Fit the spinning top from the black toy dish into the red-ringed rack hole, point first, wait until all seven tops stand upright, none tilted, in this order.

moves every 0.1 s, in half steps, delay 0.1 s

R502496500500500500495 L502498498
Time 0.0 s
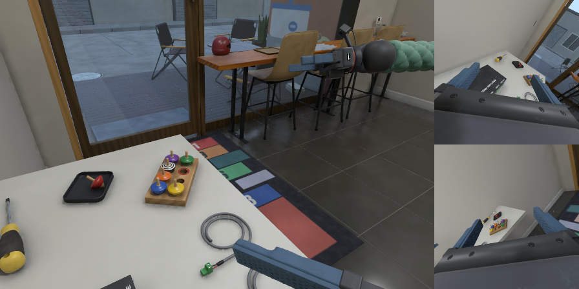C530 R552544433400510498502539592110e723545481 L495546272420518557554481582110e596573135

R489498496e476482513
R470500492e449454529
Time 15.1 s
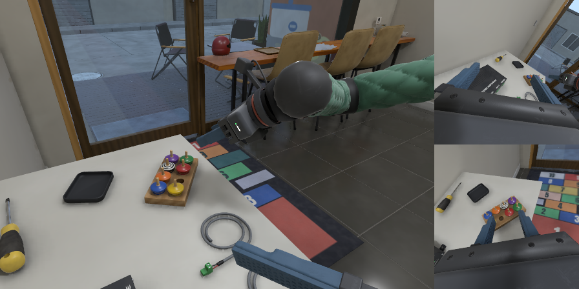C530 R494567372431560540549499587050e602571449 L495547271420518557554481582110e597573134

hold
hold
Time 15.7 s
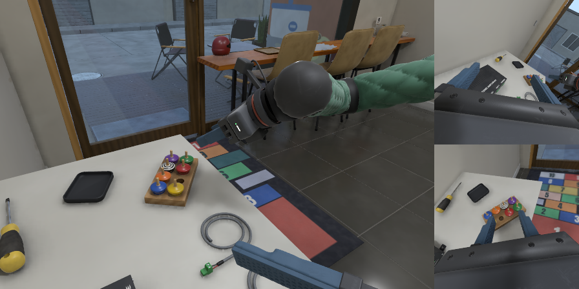C530 R494567372431560540549499587050e602571449 L495547271420518557554481582110e597573134

hold
hold
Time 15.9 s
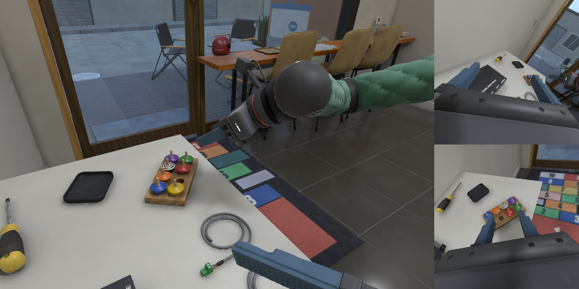C530 R494567372431560540549499587050e602571449 L495547271420518557554481582110e597573134

hold
hold
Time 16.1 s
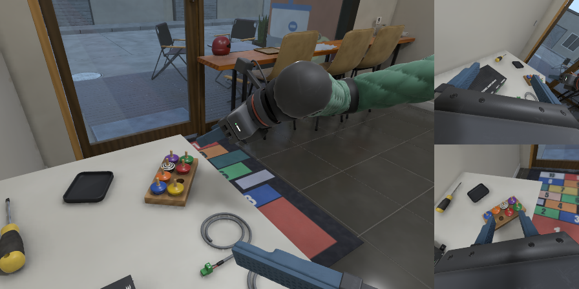C530 R494567372431560540549499587050e602571449 L495547271420518557554481582110e597573134

hold
hold
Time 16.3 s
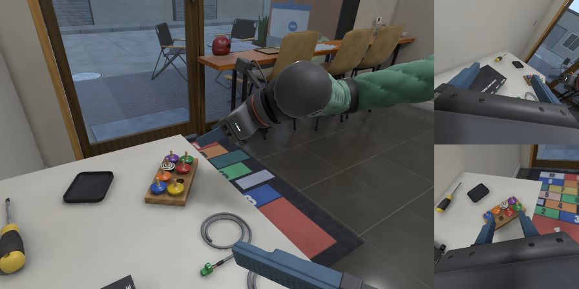C530 R494567372431560540549499587050e602571449 L495547271420518557554481582110e597573134

hold
hold
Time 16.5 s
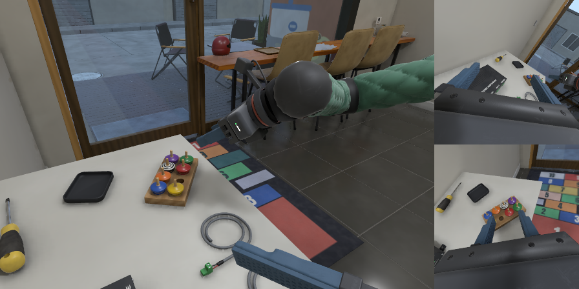C530 R494567372431560540549499587050e602571449 L495547271420518557554481582110e597573134

hold
hold
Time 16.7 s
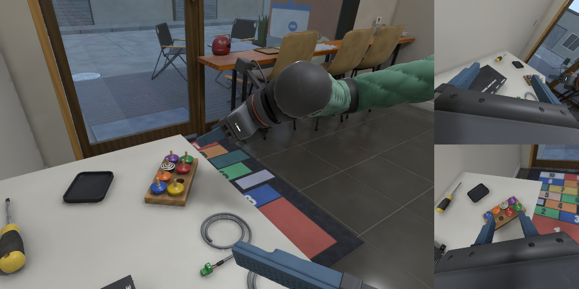C530 R494567372431560540549499587050e602571449 L495547271420518557554481582110e597573134

done
